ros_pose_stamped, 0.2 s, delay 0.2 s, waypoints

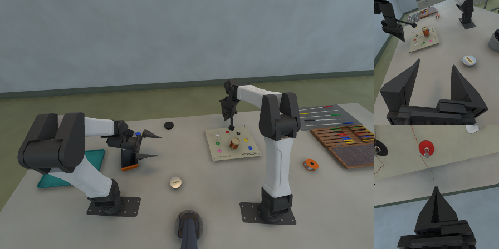R 529 -195 38, 40 7 -91, -15 99 2, 0. L 265 146 129, 6 -94 -33, -90 9 -42, 75. Camera -81 3 645, 68 3 -73, 4 -100 0
right_pose: {position: {x: 0.5292, y: -0.1952, z: 0.0377}, orientation: {x: -0.070, y: 0.976, z: 0.023, w: 0.207}}
right_gripper: {position: 0.0004}
left_pose: {position: {x: 0.2647, y: 0.1462, z: 0.1286}, orientation: {x: 0.452, y: -0.678, z: 0.503, w: 0.288}}
left_gripper: {position: 0.0750}

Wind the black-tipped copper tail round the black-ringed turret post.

right_pose: {position: {x: 0.5321, y: -0.1995, z: 0.0372}, orientation: {x: -0.061, y: 0.976, z: 0.024, w: 0.208}}
right_gripper: {position: 0.0000}
left_pose: {position: {x: 0.2645, y: 0.1459, z: 0.1286}, orientation: {x: 0.451, y: -0.679, z: 0.503, w: 0.289}}
